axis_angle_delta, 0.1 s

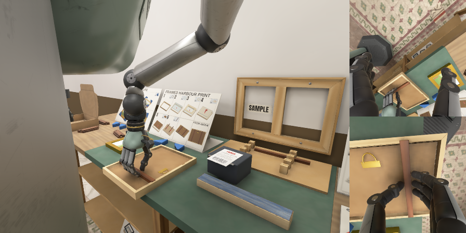R 446 -92 38, -3 2 -100, -58 81 3, 16, tips 0 -17 144, 23 16 146, 0 16 147, -23 16 146. L 549 186 191, 1 2 -100, 99 -15 1, 126, tips 0 84 140, 23 -82 142, 0 -83 142, -23 -82 142. Base. Camera -145 -124 368, 96 -17 -24, -18 -98 -2

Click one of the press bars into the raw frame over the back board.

right position: 1.1 0.9 0.3; rotation: -0.48 -0.87 0.00 1.8; gripper: 0.0; thumb: 0.0 2.2 -1.1; index: 0.0 -1.3 -0.5; middle: 0.0 -1.4 -0.5; ring: 0.0 -1.3 -0.5
left position: 0.0 0.0 0.0; thumb: 0.0 -0.1 0.0; index: 0.0 0.1 0.0; middle: 0.0 0.0 0.0; ring: 0.0 0.0 0.0
base: 0.0 0.0 0.0
